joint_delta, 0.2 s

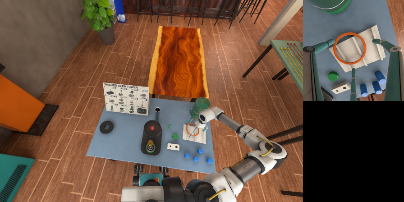R joints 100 71 -121 97 -92 64 4, 469 -394 40, 0 0 -100, -93 -36 0, 141, tips 0 -77 200, 67 38 200, -66 38 200. Torso joints 304. Base. Camera 108 -12 1115, 53 0 -85, -2 -100 -1

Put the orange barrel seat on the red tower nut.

R496495505497501501619501t500500500i499500500m500500500 B500500500
